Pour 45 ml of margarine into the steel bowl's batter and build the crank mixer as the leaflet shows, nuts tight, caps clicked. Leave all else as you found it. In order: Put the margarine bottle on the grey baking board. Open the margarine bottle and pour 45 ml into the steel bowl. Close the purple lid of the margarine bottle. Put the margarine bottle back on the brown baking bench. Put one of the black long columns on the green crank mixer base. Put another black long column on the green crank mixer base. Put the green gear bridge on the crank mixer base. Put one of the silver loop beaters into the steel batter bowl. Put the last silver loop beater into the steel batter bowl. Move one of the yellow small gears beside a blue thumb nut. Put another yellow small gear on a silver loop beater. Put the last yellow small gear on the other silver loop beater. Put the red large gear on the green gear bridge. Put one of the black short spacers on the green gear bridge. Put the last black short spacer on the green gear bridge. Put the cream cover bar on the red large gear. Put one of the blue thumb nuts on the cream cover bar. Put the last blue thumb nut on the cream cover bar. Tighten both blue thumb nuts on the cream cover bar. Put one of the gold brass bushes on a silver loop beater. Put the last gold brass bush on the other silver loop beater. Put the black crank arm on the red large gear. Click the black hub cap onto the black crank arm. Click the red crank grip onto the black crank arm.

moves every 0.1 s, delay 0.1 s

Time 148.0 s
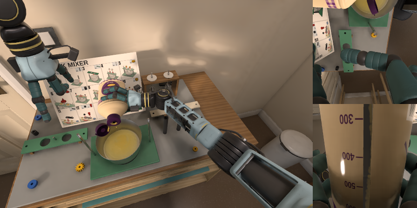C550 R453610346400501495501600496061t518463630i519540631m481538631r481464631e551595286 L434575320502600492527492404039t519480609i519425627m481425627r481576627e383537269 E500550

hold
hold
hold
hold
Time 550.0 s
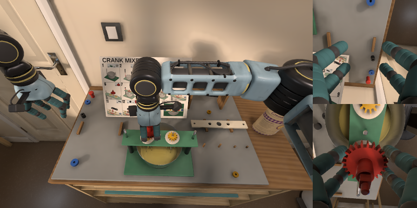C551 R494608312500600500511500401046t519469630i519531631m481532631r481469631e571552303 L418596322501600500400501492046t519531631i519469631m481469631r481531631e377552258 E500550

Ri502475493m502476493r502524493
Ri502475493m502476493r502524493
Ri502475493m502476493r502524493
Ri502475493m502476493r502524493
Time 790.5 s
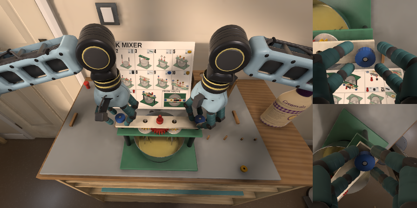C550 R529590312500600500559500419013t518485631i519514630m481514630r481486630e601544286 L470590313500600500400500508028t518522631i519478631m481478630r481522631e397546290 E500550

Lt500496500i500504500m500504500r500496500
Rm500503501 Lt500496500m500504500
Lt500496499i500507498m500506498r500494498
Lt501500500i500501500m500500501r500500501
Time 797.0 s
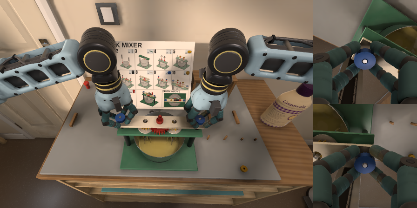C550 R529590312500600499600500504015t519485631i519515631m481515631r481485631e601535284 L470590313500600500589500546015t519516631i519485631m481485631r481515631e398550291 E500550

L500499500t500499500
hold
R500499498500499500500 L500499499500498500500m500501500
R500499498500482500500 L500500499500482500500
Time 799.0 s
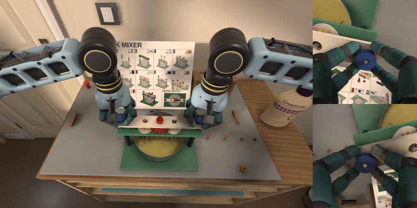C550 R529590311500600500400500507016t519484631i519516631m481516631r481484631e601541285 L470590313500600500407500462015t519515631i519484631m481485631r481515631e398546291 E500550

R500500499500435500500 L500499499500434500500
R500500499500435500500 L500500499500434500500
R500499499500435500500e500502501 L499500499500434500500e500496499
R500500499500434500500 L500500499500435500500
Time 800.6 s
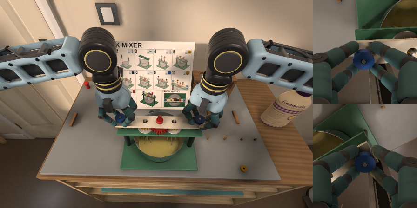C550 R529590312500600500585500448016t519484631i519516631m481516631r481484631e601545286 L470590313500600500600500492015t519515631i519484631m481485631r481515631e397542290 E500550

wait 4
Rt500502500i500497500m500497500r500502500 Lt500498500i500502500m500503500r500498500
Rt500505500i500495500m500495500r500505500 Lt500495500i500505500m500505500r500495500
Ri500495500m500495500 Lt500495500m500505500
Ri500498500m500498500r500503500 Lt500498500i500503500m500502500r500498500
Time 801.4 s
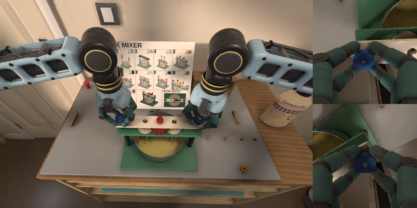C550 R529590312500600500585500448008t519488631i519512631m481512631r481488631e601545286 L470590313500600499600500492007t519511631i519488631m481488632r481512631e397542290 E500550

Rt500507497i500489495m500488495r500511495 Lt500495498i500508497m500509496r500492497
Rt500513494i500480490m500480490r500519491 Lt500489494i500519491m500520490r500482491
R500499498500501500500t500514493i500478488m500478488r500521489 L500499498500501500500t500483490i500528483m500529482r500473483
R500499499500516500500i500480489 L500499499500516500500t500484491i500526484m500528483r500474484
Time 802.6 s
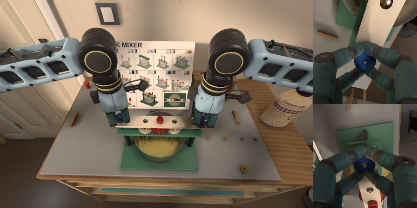C550 R529590311500600500455500411000t520495629i519506630m481504629r481495629e601543285 L469590313499600500500500400000t520503627i519495628m481497628r481503628e398544290 E500550

R500498499500566500500t499500500i500496498m500498499r500503499 L501498498500566500500t499494497i500514492m500514492r500487493
R500499498500566500500t499500501i500497499m500499500r500501500e499494500 L501498498500567500500t499495498i500513494m500512494r500489495
R500499498500566500500t499499500i500499499m500500499r500501500 L501498498500567500500t499497499i500510496m500509496r500492497
R500499498500565500500t499499500m500501500r500501500 L501498498500567500500t499499500i500507497m500506497r500495498e502500501
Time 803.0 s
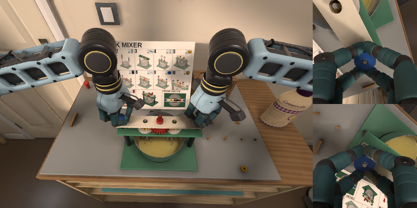C550 R529590311500600500407500462000t519494630i519506630m481505630r481494630e601541285 L469590313500600500434500424000t520504628i519494629m481496629r481504629e397546290 E500550

R500499498500565500500t499499500i500500499r500499500 L501498498500566500500t499500500i500505498m500503498r500497498
R500499498500566500500i500501500e499495500 L501498498500566500500t499501501i500503499m500501499r500498500
R500499498500566500500m500501500 L501499498500566500500t499502501i500501500m500500499r500499500
R500499498500566500500t499499501m500501501 L500499498500566500500m500499500r500500501
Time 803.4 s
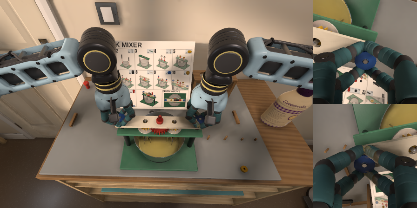C550 R529590311501600500409501542000t519493630i519507630m481506630r481494630e601540285 L470590313500600500400500496000t520505629i519494630m481495629r481506630e397546290 E500550

R500499498500565500500e501495499 L500499498500566500500i500501500
R500499498500565500500 L500499499500566500500t499502501i500499500m500499501
R500499498501566500500 L500499499500566500500m500498501r500501500
R499499499501566500500r500499501 L500499499500566500500e502500501
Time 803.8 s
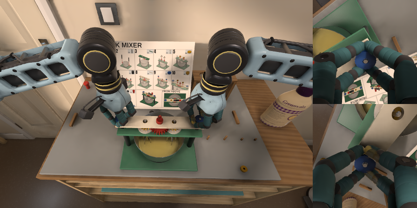C550 R529590311501600500468500595000t519492631i519508630m481507630r481494630e601538285 L470590313500600500429500570000t520506630i519492630m481494630r481507630e397548290 E500550

R499499499500566500500e500494499 L500500499500566500500
R499499499500565500500r500499501 L500500499501566500500
R500499499500565500500 L500500499501566500500
R500499499501566500500r500499500 L500499499500566500500t499502500i500501500
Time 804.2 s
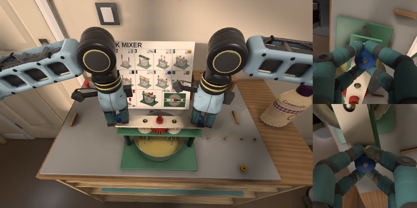C550 R529590312501600499546500589000t519492631i519508630m481508631r481493630e600536285 L469590313500600500503500600000t520507630i519491630m481494630r481508630e397548291 E500550

R500499499501566500500e499494499 L501499499500566500500
R500499499500566500500 L501500499500565500500
R500499499500565500500 L501500499500565500500e501500501
R500499499500549500500 L501499499501550500500t499499500i500505498m500503499r500496499
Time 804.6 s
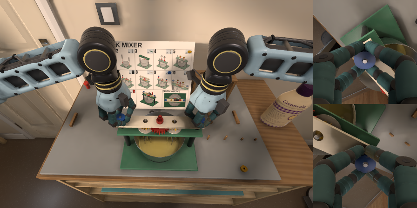C550 R529590312500600499596500527000t519492631i519508630m481508631r481493630e601535284 L470590313500600499575500567000t519508630i519491631m481493630r481508630e398550291 E500550

R500499499501527500500 L501499499501528500500t499497499i500508497m500506497r500493497
R500499499501510500500
Li500506497m500504498r500496498
Lt500499500i500504498m500502499r500497499
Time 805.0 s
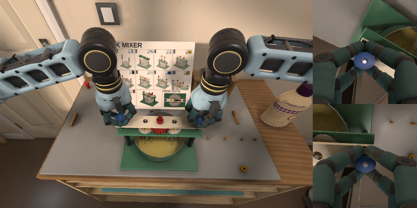C550 R529590312500600500600500503000t519492631i519508630m481508631r481493630e601534284 L470590313500600500589500546000t519507630i519491631m481493630r481507630e398549291 E500550

Lt499500500i500503499r500498499
Li500502499m500501500r500499500
Lt500501500m500501500
hold
Li500502500r500499500
Rt500499500i500501500m500501500r500498500 Lt499501501i500501500m500499500r500501500
Rt500496500i500504501m500504500r500495501 Lt499504501i500498500m500496500r500504500
Rt500494500i500507501m500507500r500493501 Lt499507501i500495500m500493501r500507501
Rt500494501i500507501r500493501 Lt500507501i500494500m500493501r500507501
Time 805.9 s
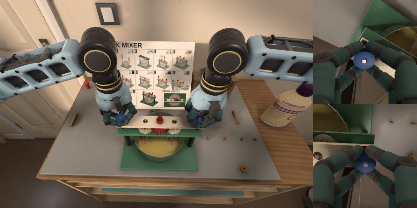C550 R529590312500600500600500503008t519487631i519512631m481512631r481488631e601534284 L470590313500600500588500547008t518512631i519488631m481489631r481512631e398549291 E500550

Rt500496500i500506500m500506500r500494500 Lt500506500i500494500m500493501
Rm500503500 Lt500503500m500495500r500503500
Ri500501500m500501500r500499500 Lt500501500i500498500m500498500
Li500501500
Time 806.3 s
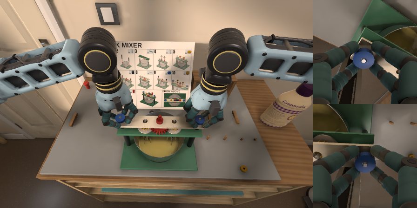C550 R529590312500600500600500503015t519485631i519516631m481516631r481484631e600534284 L470590313500600500588500547016t518516631i519484631m481483631r481515631e398549291 E500550

R500500498500486500500 L499500499500486500500t500499500i500501500m500501500
R500500498500464500500 L499500499500464500500
R500500499500446500500e500503501 L500500499500445500500
R500499499500437500500 L500499499500437500500
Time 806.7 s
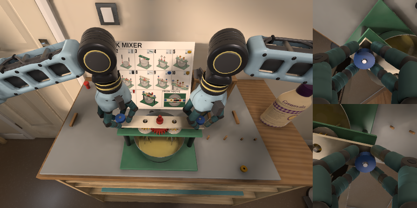C550 R529590312500600500589500547015t519485631i519516631m481516631r481484631e600535284 L470590313500600500559500581015t518515631i519485631m481484631r481516631e398550291 E500550

R500499499500435500500 L500499498500435500500
R500500498500434500500e500505501 L500499498500435500500e500496500
R500500499500434500500 L500500499500434500500
R500500499500435500500 L500500499500434500500
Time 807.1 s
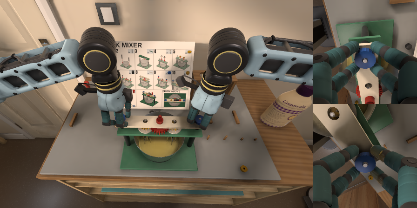C550 R529590311500600500527500596015t519485631i519516631m481516631r481484631e601537284 L470590313500600500482500598015t518515631i519485631m481484631r481516631e398548291 E500550

R500499499500435500500 L500499499500434500500
R500499499500435500500e500504501 L500499499500434500500e500496500
R500500499500434500500 L500499499500434500500
R500500499500434500500 L500500499500434500500
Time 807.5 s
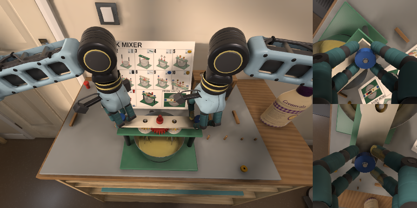C550 R529590312500600500448500586015t519485631i519516631m481516631r481484631e601538285 L470590313500600500416500553015t518515631i519485631m481484631r481516631e398547291 E500550

R500500499500434500500e498504502 L500500499500435500500
R500499499500435500500 L500500499500435500500
R500499499500435500500 L500499499500434500500e500496500
R500499498500435500500 L500499499500434500500
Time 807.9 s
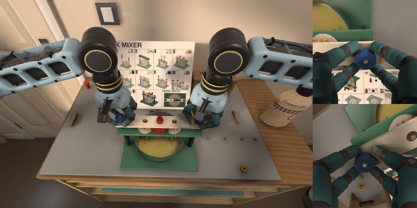C550 R529590312500600500402500521015t519485631i519516631m481516631r481484631e601540285 L470590313499600500403499475015t518515631i519485631m481484631r481516631e398547291 E500550

R500500498500434500500 L500499499501434500500
R500500499501434500500e499503501 L500500498501435500500e499496499
R500500499501434500500 L500500498500435500500
R500499499501435500500 L499500499500434499500
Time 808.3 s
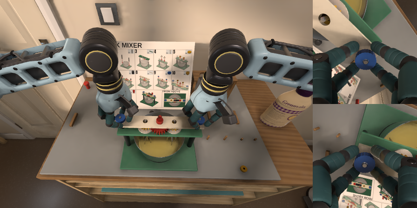C550 R529590312499600500412500452015t519485631i519516631m481516631r481484631e601542285 L470590313499600500443500418015t518515631i519485631m481484631r481516631e398545291 E500550

R500499499500435499500 L500499499500434499500
R500500499500435499500e498503502 L500499499500434500500e499495499
R499500499500434500500 L500499499500434500500
R499500499500434500500 L500500499500434500500
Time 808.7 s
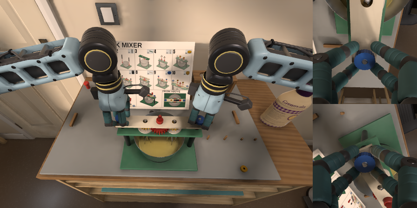C550 R529590312500600500485500401015t519485631i519516631m481516631r481484631e601543285 L470590313500600499531499405015t518515631i519485631m481484631r481516631e398544290 E500550

R500499498500434500500e499502501 L500499499500434500500
R500499499500435500500 L499499499500435500500
R500499499500435500500 L499499499500435500500
R500500499500435500500 L500500498500435500500e499496499
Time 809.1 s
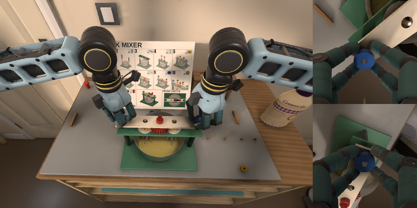C550 R529590311500600499561499421015t519485631i519516631m481516631r481484631e601544286 L470590313500600499590499457015t518515631i519485631m481484631r481516631e397543290 E500550

R500500499501448500500 L500500499500448500500
R500500499501470500500 L500500499500470501500
hold
hold
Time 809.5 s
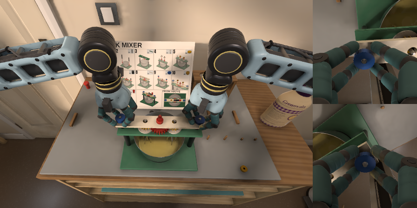C550 R529590312500600500585500448015t519485631i519516631m481516631r481484631e600545286 L470590313500600499600500492015t518515631i519485631m481484631r481516631e397542290 E500550

hold
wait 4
Rt500504500i500495500m500496500r500505500 Lt500495500i500505500m500505500r500495500
hold
Rt500504500i500495500m500496500r500505500 Lt500495500i500505500m500505500r500495500
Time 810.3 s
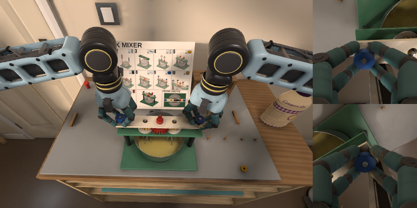C550 R529590312500600500585500448008t519488631i519512631m481513631r481488631e600545286 L470590313500600499600500492007t518511631i519488631m481488631r481512631e397542290 E500550

Rt500501500i500497499m500498499r500503499 Lt500496498i500507497m500507497r500493497
Rt500508497i500488495m500488495r500511495 Lt500489495i500518492m500517492r500483492
Rt500510496i500485493m500485494r500514494 Lt500483492i500526486m500526486r500474486
R500499498500502500500t500510496i500485493m500486494r500514494 L500499499501502500500t500483491i500526484m500527484r500474484
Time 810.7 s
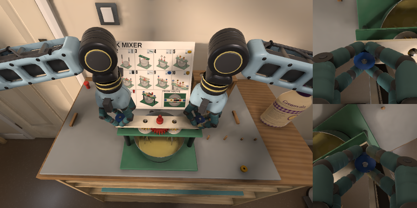C550 R529590312500600500585500448000t519493629i519508630m481507629r481493629e601545286 L470590313500600499600500492000t519506629i519494629m481493629r481505629e397542290 E500550

R500499498500520501500t500509496i500483491m500485493r500515492 L501498499501520500500i500524485m500525485r500477486
R500499499500542501500t500510495i500481490m500483491r500518490e500495499 L501498499500542499500t499490495i500517490m500519490r500483491
R500499499500558500500t499511495i500480489m500482491r500519490 L501498499500558499500t499495498i500511494m500512494r500490495
R500498499500564500500t499510495r500518490 L501498499500565499500t499498499i500507496m500508496r500493497e501503501
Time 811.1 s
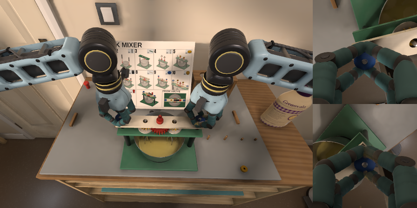C550 R529590311500600500557500418000t519495628i519505629m481505628r481496629e601544285 L470590313500600499588500453000t520504628i519495629m481495629r481504629e397543290 E500550

R500498499500566500500i500482490 L501498499500566500500t499500500i500505498m500506497r500496498
R500498499500566500500t499507497i500487493m500488494r500513493 L501499499500567500500t499501501i500503499m500503499r500498499
R500498499500566500500t499504499i500491496m500492496r500509496 L501499499500567500500t499501501i500502500m500502500r500499500e501501501
R500498499500565500500t499502500i500494498m500495498r500505498 L501499499500567500500t499501501i500501500m500501500r500499500
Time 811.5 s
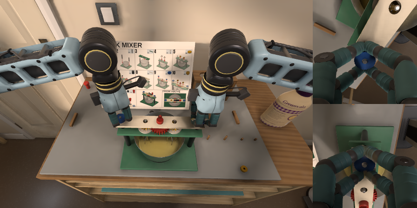C550 R529590311500600500470500405000t519495629i519505630m481505629r481495629e601543285 L470590313500600499516500401000t519505630i519494630m481494630r481506630e398544290 E500550

R500499499500565500500t499501500i500496498m500497499r500503499e499494500 L501499498500566500500t499502501i500501500m500501500r500499500
R500499499500566500500t499500500i500498499m500498500r500502499 L501499498500566500500i500501500m500499500r500500501
R500499499500566500500t499500500i500499499m500499499r500501499 L501499498500567499500i500499500
R500499498500566500500t499499500i500499499m500499499 L501499499500567500500t499502500r500501500
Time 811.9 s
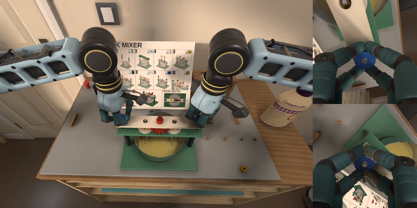C550 R529590312500600501410500457000t519493630i519506630m481506630r481494630e601542285 L469590313500600500439500420000t519507630i519493630m481493630r481506630e398545290 E500550

R500499499500565500500i500500499m500500499r500500499e499494500 L501499499500567500500
R500499499500565500500m500500501r500500501 L501500499500566500500m500499500
R500499498500566500500i500501500 L501500498500566500500e499502500
R500499498500566500500t500502500i500497499m500497499r500503499 L500499498500566500500
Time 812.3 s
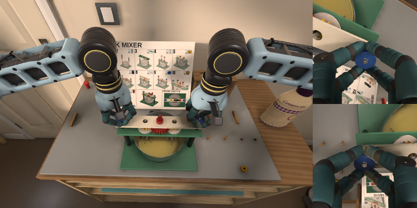C550 R529590312501600500407500536000t519493630i519507630m481507630r481494631e601540285 L470590313500600500400500490000t519508630i519492630m481493630r481508630e398547290 E500550

R500499498500566500500t500501500 L500499498500566500500t500498500i500503499m500502499r500496499
R500499498500565500500i500498499m500498499r500501499 L500499499500566500500t500497499i500505498m500505498r500494498
R500499498500565500500t499500500i500499500m500499500e500496499 L500500499500566500500i500506498e501502501
R500499498500566500500m500500499r500500499 L500500499500566500500t499499500i500504499m500503499r500496499
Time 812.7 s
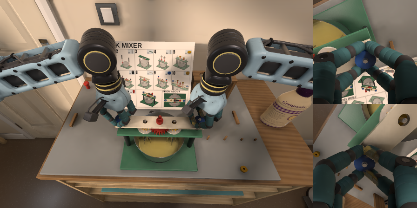C550 R529590311501600500452500588000t519493630i519507630m481506630r481494630e600539285 L470590313500600500419500558000t519507630i519493630m481494630r481508630e397548290 E500550

R500499498500566500500t499499500m500501500r500499500 L500499499500565500500i500503499m500501499r500497499
R499499499500566500500i500499500e500493499 L500499499500565500500t499500500i500502499m500501500r500498499
R500499499501565500500 L500499499500566500500i500501499m500501500r500499499
R500499499501565500500i500501500 L501499499501566500500t499501500m500501500
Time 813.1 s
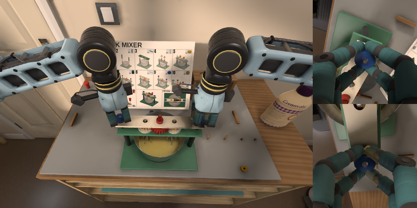C550 R529590312501600499531500595000t519492630i519507630m481508630r481493630e600536285 L470590313500600500486500599000t519507630i519492630m481493630r481508630e398549291 E500550

R500500498500566500500i500500499 L501500499501566500500i500501500m500500499r500499500e500500500
R500499499500566500500m500499500 L501500499500566500500m500499500
R500499499500566500500t500501499i500498499m500497499r500502499 L501499499500566500500
R500499499501563500500t500503499i500494498m500494498r500505498e499494499 L501499499500563500500i500501500
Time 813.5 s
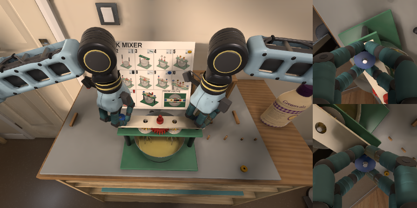C550 R530590312500600499591500542000t519492630i519508630m481508630r481493630e601535284 L470590313500600500563500578000t519507630i519491631m481492630r481507630e398549291 E500550

R500499499501545500500t500505498i500492497m500492497r500507497 L501499499500545500500r500501500
R500499499500523500500t500506498i500490496m500489496r500509496 L500499498501524500500
Rt500504498i500494497m500493497r500506497
Rt500501500i500497499m500497499r500502499
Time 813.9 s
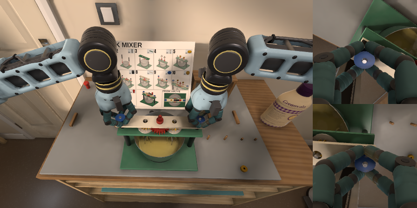C550 R529590312500600499600500504000t519494630i519506630m481507630r481494630e601534284 L470590313500600500588500547000t519508630i519491631m481492630r481508630e398550291 E500550

Ri500498499
R500499498501500500500
Rt499500500i500499499m500498499r500501500
Rm500499499
Ri500499500
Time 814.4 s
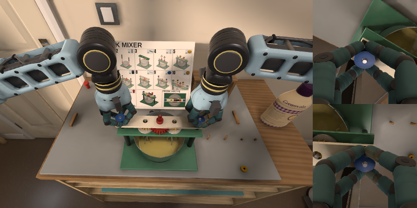C550 R529590311500600500600500504000t519492630i519508631m481508630r481493630e601534284 L470590313500600500588500547001t519508630i519491631m481492630r481508630e398550291 E500550

Ri500499500m500499500r500501500 Lt500501500
Rt500498500i500501500m500501500r500498500 Lt500502500i500499499m500498500r500502500
Rt500495501i500505501m500505501r500494501 Lt500505501i500496500m500495501r500505501
Rt500493501i500507501m500507501r500492501 L501500499t500507501i500493500m500493501r500507501
Rt500493501i500508501m500507501r500492501 Lt500506501m500493501
Rt500496500i500507500m500505500 Lt500504500i500495500m500494500
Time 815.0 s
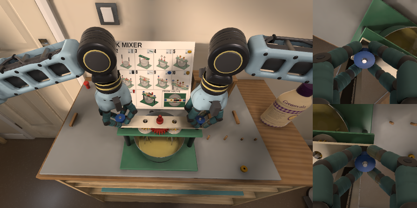C550 R529590311500600500600500504011t519486631i519513631m481514631r481486631e601534284 L470590313500600500588500547012t519514631i519486631m481486631r481514631e398550291 E500550

Rm500502500 Li500498500m500498500
Ri500501500r500499500
R500500500500497500500i500499500 L499499499500496500500
R500500499500478500500 L500499499500477500500
